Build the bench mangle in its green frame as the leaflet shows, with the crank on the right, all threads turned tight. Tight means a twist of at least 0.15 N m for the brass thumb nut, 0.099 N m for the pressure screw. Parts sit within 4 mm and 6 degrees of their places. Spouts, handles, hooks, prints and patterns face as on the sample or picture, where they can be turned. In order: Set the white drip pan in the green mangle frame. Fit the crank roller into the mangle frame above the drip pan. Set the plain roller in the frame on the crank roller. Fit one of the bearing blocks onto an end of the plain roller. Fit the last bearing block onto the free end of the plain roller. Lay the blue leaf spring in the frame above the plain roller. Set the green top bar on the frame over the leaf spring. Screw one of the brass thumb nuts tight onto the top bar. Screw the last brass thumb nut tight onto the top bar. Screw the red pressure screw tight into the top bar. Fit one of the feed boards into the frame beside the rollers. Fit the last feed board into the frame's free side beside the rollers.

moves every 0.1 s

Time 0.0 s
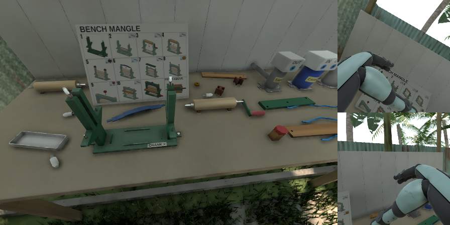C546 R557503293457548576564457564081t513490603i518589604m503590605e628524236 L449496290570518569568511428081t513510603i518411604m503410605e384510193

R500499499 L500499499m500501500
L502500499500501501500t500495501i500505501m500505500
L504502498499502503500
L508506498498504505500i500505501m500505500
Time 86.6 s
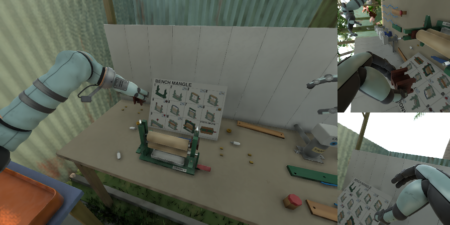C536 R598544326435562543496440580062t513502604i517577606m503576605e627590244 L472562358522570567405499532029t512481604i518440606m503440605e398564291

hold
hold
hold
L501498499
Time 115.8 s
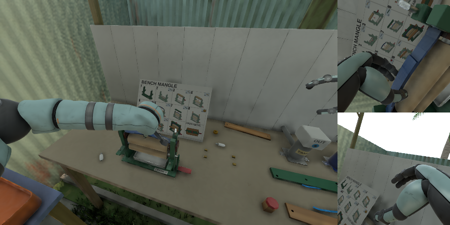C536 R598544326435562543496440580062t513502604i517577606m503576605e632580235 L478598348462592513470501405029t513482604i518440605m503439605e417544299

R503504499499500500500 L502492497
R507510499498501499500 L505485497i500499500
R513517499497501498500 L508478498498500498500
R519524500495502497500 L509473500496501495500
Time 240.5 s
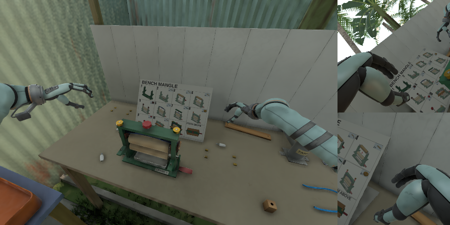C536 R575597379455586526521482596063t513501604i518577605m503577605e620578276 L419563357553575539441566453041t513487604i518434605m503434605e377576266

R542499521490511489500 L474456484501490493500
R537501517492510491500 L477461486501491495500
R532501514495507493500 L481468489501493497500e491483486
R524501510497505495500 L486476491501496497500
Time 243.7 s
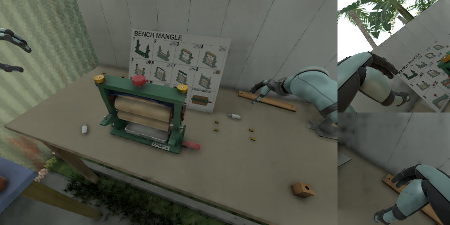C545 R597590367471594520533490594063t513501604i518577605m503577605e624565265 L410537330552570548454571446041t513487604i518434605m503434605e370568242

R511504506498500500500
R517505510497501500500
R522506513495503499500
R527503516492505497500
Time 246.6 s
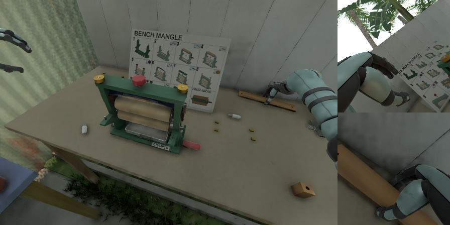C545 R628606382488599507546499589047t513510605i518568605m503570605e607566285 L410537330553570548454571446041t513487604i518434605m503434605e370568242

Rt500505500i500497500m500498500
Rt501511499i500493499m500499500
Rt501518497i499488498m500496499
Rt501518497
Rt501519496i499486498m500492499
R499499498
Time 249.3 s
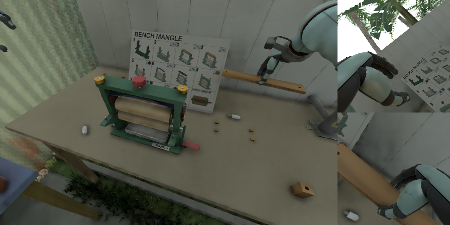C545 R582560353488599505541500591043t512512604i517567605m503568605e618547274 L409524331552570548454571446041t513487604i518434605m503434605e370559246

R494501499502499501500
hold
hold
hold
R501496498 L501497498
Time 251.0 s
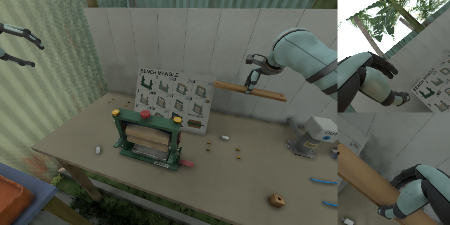C538 R579563369487599507540499592043t512512604i517567605m503568605e614548286 L408527346553570548454571447041t513487604i518434605m503434605e374563261

R501478499e495479500 L501479499e505479501
R500480499e495480500 L500480499e505480501
R500480500e495480500 L500480500e505480501
R500480500e494479500 L500480500500500500500e505479502
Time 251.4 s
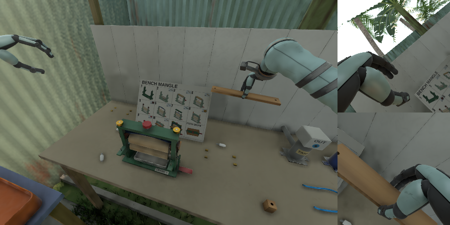C535 R579565374487599507540499592043t512512604i517567605m503568605e612549290 L408529351553570548454571447041t513487604i518434605m503434605e375565266

R500479499t502520496i500487498m500494499e494479500 L500479500e505479501
R500478499e495478500 L501478499e505478501
R500481499499500500500e495479500 L501480499e505479501
R500486499e496482500 L500485500e504482500
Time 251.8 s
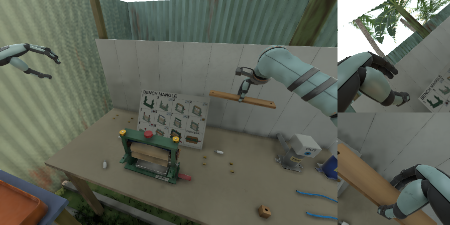C534 R578567379487599506540499592043t513512604i518567605m503568605e610551294 L407531356553570548454571447041t513487604i518434605m503434605e377566271

R501491500e497489500 L500491500499500500500e503488501
L500497500e503496504
Le502501503
hold
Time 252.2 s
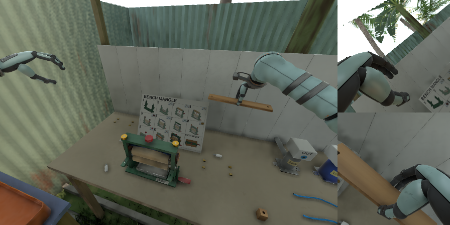C533 R578570381487599506540500592043t513512604i518567605m503568605e609552295 L407534358553570547454571446041t513487604i518434605m503434605e378568272

hold
hold
B500501500
B500510500
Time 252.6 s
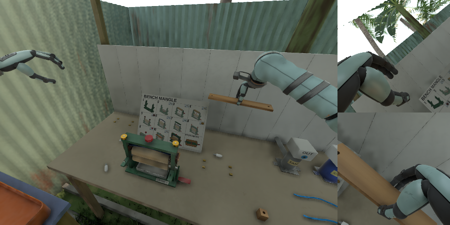C533 R578570381487599506540500592043t513512604i518567605m503568605e609552295 L407534358553570548454571446041t513487604i518434605m503434605e377567272

B500524500
R494496498500500499500 B500537501
B500544501
R490495498 B500541501
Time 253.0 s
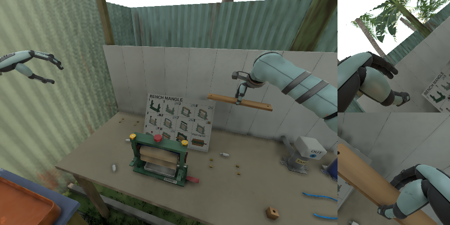C533 R577570381487599506540500592043t513512604i518567605m503568605e607551295 L406534358552571548454571446041t513487604i518434605m503434605e375567271

B500529500
B500513500
hold
hold
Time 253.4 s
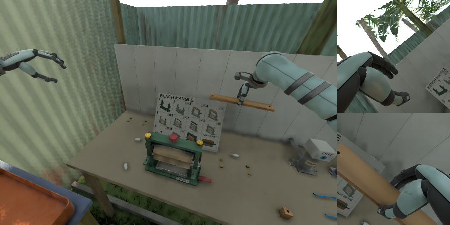C533 R581569381488599506540499592043t513512604i518567605m503568605e615552294 L409534358553570548455571446041t513487604i518434605m503434605e383567273

hold
hold
hold
hold
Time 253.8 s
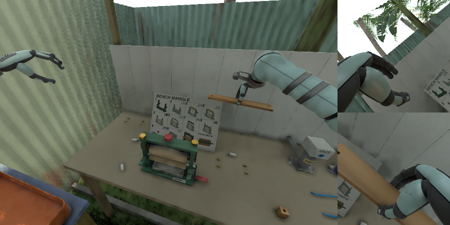C533 R578570381487599506540500592043t513512604i518567605m503568605e607552295 L407533358552571548454570446041t513487604i518434605m503434605e376567272

hold
hold
hold
R499500494
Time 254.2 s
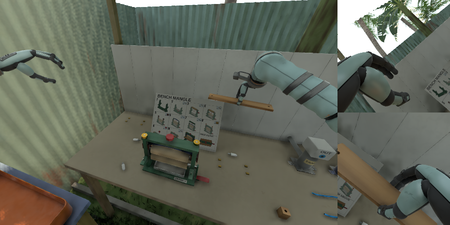C533 R578570381487599506540500592043t513512604i518567605m503568605e610552295 L407534358553570548454571446041t513487604i518434605m503434605e377567272

R489499488499499501500
R481499480497498501500
R475500473496497501500
R469501466495496502500
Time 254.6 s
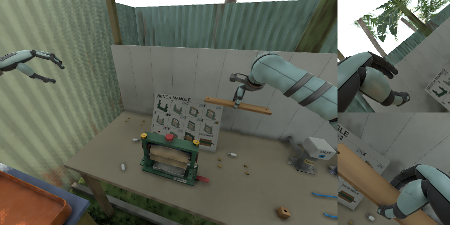C533 R571570373486599502538503593043t513512604i518567605m503568605e611551293 L407534358553570548454571446041t513487604i518434605m503434605e378567272

R466503462494495503500
R465506460493495503500
R464510460493495503500
R463514461493495503500
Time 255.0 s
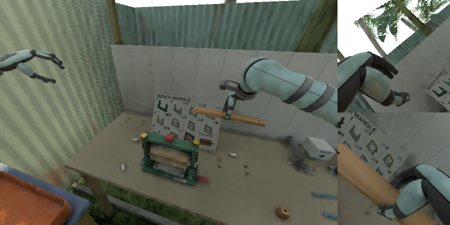C533 R557573358483598494532511594043t513512604i518567605m503568605e612548292 L407534358553570548454571446041t513487604i518434605m503434605e377567272

R462517463494495502500t500520497
R462521465495495502500
R462524466495496502500
R463527467496497502500
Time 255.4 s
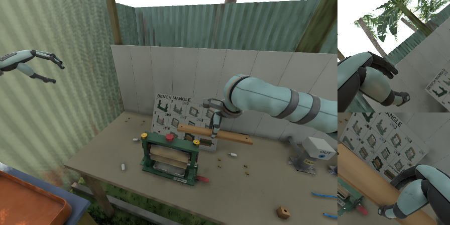C533 R540582342481597485525519595043t512512605i518567605m503568605e609549295 L407534358553570548454571446041t513487604i518434605m503434605e378567272

R463529469497498502500e482516517
R464531472498498501500
R464532473
R465534475499499501500
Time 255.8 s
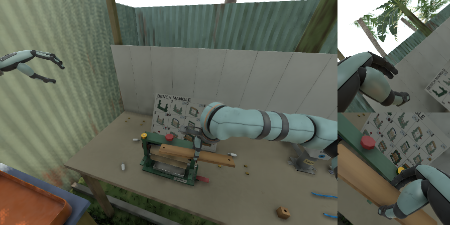C533 R522598328480596481521523595043t512512605i518567605m503568605e600556303 L407534358553570548454571446041t513487604i518434605m503434605e378567272

R465536477500499501500
R466537480501499500500t503520496i500487499
R467539484502500500500e464533512
R469542490503501500500
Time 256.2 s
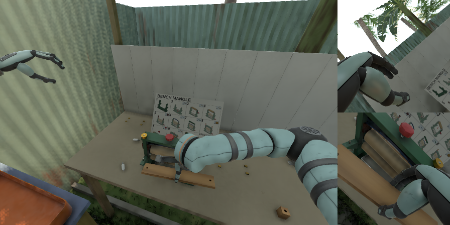C533 R506616320481596482520522595043t512512605i518567605m503568605e585567310 L407534358553570548454571446041t513487604i518434605m503434605e378567272

R471544496504501499500
R476546504506502498500
R481547511508503498500
R487546516509504498500
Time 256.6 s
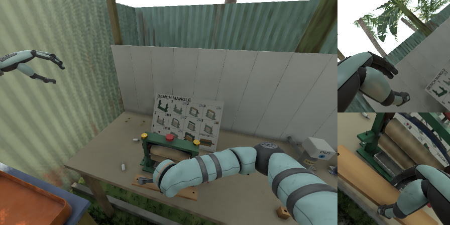C533 R495637321483598490524514596043t513512605i518568606m503568605e571583310 L407534358553570548454571446041t513487604i518434605m503434605e378567272

R493544519510505498500
R497538515509504499500
R500531510508503499500
R502522505505502499500
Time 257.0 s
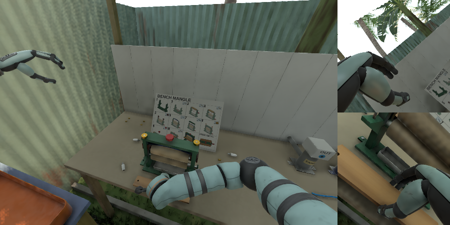C533 R492654328486599504529501596043t513512605i518568606m503568605e564594306 L407534358553570548454571446041t513487604i518434605m503434605e378567272

R502515501
R502507500
R502501500
hold
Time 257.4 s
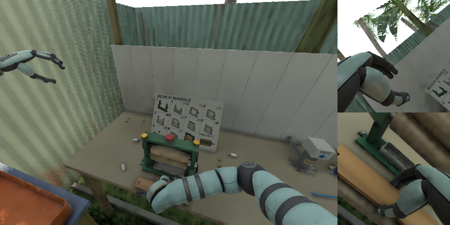C533 R492659329486599505530499595043t513512605i518568606m503568605e563596305 L407534358553570548454571446041t513487604i518434605m503434605e378567272

hold
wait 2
R502499500
R502500500501501500500
R502502500
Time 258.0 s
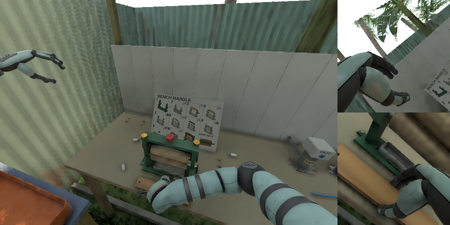C533 R492659329486599506531499595043t513512605i518568606m503568605e563596305 L407534358553570548454571446041t513487604i518434605m503434605e378567272

R502504499
R501502499
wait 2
Rt500515498i500490499m500495500
Rt500505500i500496500m500498500
Rt500499500i500501500m500501500
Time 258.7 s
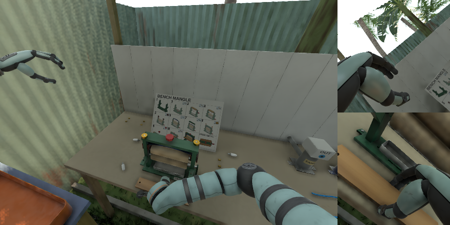C533 R492661329486599506531498595045t513511605i518568606m503568605e563597305 L407534358553570548454571446041t513487604i518434605m503434605e378567272

Rt500499500
Rt500499500i500502500m500502500
Rt500498500i500503500m500503500
Rt500494500i500506500m500506500
Rm500507500
Ri500503500m500504500
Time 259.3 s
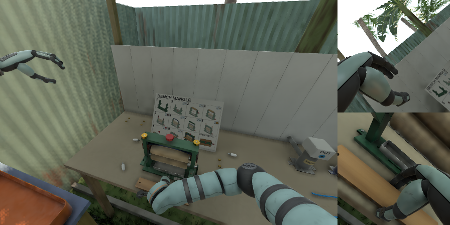C533 R492661329486599506531498595056t513506605i518574606m503574605e563597304 L407534358553570548454571446041t513487604i518434605m503434605e378567272

hold
R501498499 L502500499
R502492499 L503506498
R503485498500499500500m500499500e504492505 L505513498500500501500
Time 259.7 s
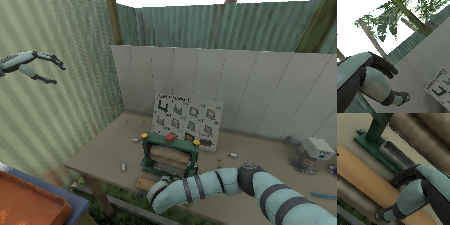C533 R493659329486599506531499595059t513504605i518575606m503576605e564597305 L408535358553570548454571446041t513487604i518434605m503434605e378569272

R505484498501494502500m500498500e511488506 L509523498501500502500
R507486498502489504500 L514533497501500502500
R509487498503484505500 L520541496501500503500
R511488498503479505500t500502500i499499500m500497500 L526546494502501504500
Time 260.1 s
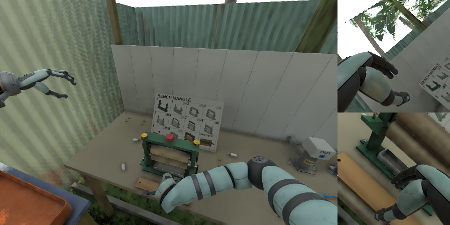C533 R494654328482598506519497598058t513504605i518575606m503574605e572591306 L412547357551571549453570447041t513487604i518434605m503434605e378579268

R514488497503476505500t500504500i499494500m500495500 L531545492502501505500
R516488496504475504500i500491500e535474500 L535544491503502506500
R518488496504475503500t500504500i500497500m500495500e532471498 L538541490504503507500
R518489496504474501500t500504500i500497500m500496500 L539540490504504508500
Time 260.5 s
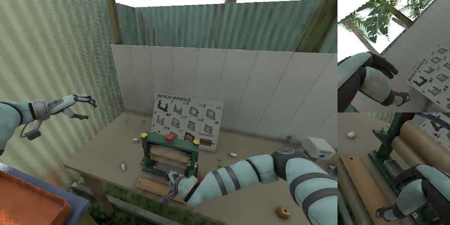C533 R501649327473596503479491597049t513507605i518568606m503569605e587580306 L427570354545573551445568452041t513487604i518434605m503434605e381593262

R519490496505474500500i500498500 L539540491505506509500
R519492496506475499500t500504500 L537542491506508509500
R519494496507476497500t500505499i500497499m500498499 L534543491506511509500
R518496495509477495500t501516498i500490498m500494499 L531545490506514509500
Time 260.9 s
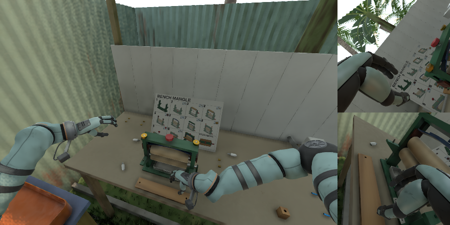C533 R509646326475597503443483580042t513512605i518566606m503566605e598570303 L443590351541574553431563465041t513487604i518434605m503434605e388605260

R516499494512478494500t500502500i500498500m500499500e511485496 L527547488506516508500
R516501493515480494500t500498500i500502500 L524548487505518508500
R516503491518484494500t499493501m500503501 L520549486503519508500e518516500
R515505490520486495500 L518549486502519507500
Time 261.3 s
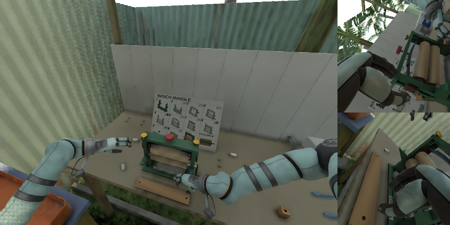C533 R516646323481597519420474555038t513515604i518565605m503565605e604567299 L454612345545576547417555490041t513487604i518434605m503434605e396614258

R514506489521489498500 L516550486502518507500
R514506489520492500500 L513551487501518507500
R511507489518495501500 L510549490500516506500
R507508492514497502500e509521483 L507545492499514506500
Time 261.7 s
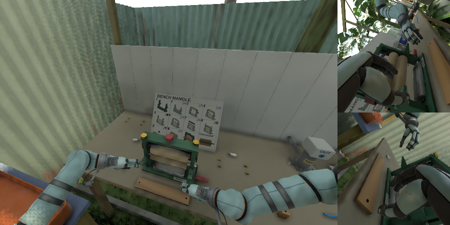C533 R522649320479587544414462534041t513513605i518566605m503566606e612577290 L460635340549579536413548514041t513487604i518434605m503434605e402618260

R504507495510498502500e505515489 L504539495499511505500
R501505497506499502500 L501531497499508504500
R500502498503499501500 L500521498500506503500
L500513498500504502500
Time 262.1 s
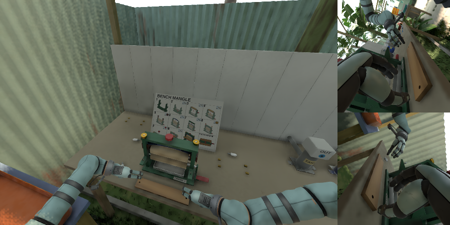C533 R523652319476582552414457528041t513513605i518566605m503566606e613582286 L461649338549582529413543525041t513487604i518434605m503434605e406619264

L500506498
hold
hold
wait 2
R499499500
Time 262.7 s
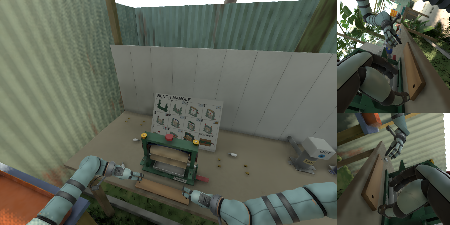C533 R523652319476582552414457527041t513513605i518566605m503566606e613582286 L461652338549583527414542527041t513487604i518434605m503434605e407619264

L499499500
hold
hold
L500498499
hold
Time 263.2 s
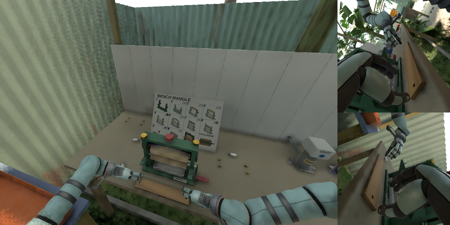C533 R523652319476582552414457527041t513513605i518566605m503566606e613582286 L461652338549583527414542527041t513487604i518434605m503434605e407619264

R499502500 L501501499
R497507501 L502507499
R494511501 L504511499501500500500
R493512501 L505512499
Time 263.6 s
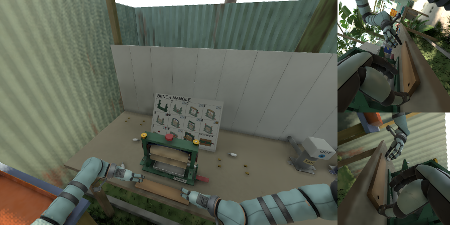C533 R521656320476582552414457527041t513513605i518566605m503566606e611585287 L463656338549582528414542528041t513487604i518434605m503434605e409619264

R493509502 L506509498
R493504502500501499500 L506503497
R493500501 L506500497
R494499500500500500500 L506499497
